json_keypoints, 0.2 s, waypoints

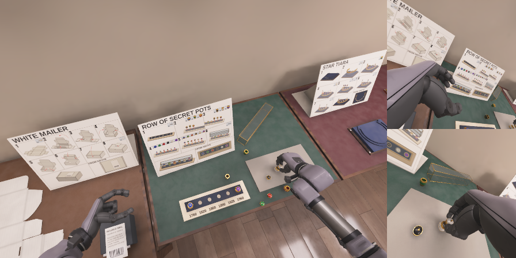R 350 -493 61, 0 0 -100, 97 -25 0, 12, tips 15 34 124, 22 61 125, 5 60 125, -12 43 56, -28 40 50. L 369 171 236, 8 -90 -43, -96 -19 22, 48, tips 15 -15 124, 23 -78 126, 5 -78 126, -11 -40 66, -27 -37 59. Base. Head -17 60. Camera 223 -20 877, 47 -15 -87, -30 -96 0
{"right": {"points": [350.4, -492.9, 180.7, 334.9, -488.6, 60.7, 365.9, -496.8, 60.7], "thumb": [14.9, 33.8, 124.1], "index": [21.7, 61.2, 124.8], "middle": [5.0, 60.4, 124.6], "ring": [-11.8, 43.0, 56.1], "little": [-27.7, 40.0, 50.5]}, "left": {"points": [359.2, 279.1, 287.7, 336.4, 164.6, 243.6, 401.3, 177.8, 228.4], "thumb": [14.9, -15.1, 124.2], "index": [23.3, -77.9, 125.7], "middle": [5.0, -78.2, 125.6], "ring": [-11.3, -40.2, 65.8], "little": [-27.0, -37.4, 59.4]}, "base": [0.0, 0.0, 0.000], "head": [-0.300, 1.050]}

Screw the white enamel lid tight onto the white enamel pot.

{"right": {"points": [349.7, -491.7, 173.7, 340.0, -489.0, 53.7, 359.4, -494.1, 53.7], "thumb": [15.6, 43.7, 121.1], "index": [21.8, 56.4, 123.3], "middle": [5.0, 56.2, 122.8], "ring": [-11.7, 43.1, 56.1], "little": [-27.5, 40.0, 50.4]}, "left": {"points": [359.2, 279.1, 287.7, 336.4, 164.7, 243.7, 401.4, 177.8, 228.4], "thumb": [15.0, -14.9, 124.3], "index": [23.4, -78.0, 125.7], "middle": [5.0, -78.3, 125.6], "ring": [-11.4, -40.2, 65.9], "little": [-27.2, -37.3, 59.5]}}
